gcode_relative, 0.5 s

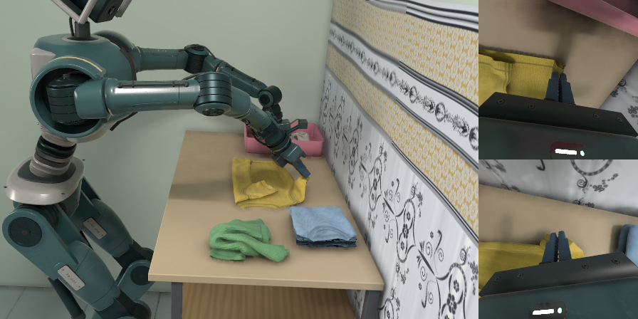R 645 30 71, 64 19 -74, 39 -92 10, 4. L 592 251 34, 18 -1 -98, 98 -1 18, 3. Base. Camera 338 -1340 646, 8 93 -37, 100 -6 6

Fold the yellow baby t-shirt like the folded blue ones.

T1 G91 G1 X-46.8 Y-1.3 Z15.4 A-0.9 B-7.3 C0.2 S6.5
T2 G91 G1 X-13.2 Y0.8 Z4.6 A-0.2 B-6.1 C0.0 S0.0
